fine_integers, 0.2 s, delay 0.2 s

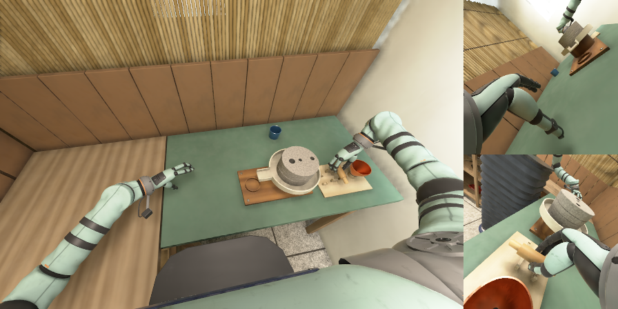R 353 -494 65, -25 -1 -97, 0 100 -1, 19, tips 13 22 104, 17 54 105, 3 54 105. L 417 108 63, 29 -50 -82, -41 71 -58, 81, tips 13 10 103, 18 -89 104, 3 -89 105. Base. Camera 96 -15 616, 58 -11 -81, -17 -98 1
35254,-49387,6540,-7,-28902,126,1923,1305,2227,10419,1742,5398,10499,298,5423,10476,41734,10827,6327,-7444,27538,-8739,8060,1272,1027,10333,1784,-8898,10428,343,-8947,10526,0,0,0

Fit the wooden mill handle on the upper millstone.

35288,-49300,6957,-11,-28969,99,471,1499,4094,9827,1755,4263,10143,336,4749,10211,41767,10805,6319,-7445,27538,-8742,8060,1266,1024,10334,1784,-8896,10429,343,-8945,10527,3,6,0
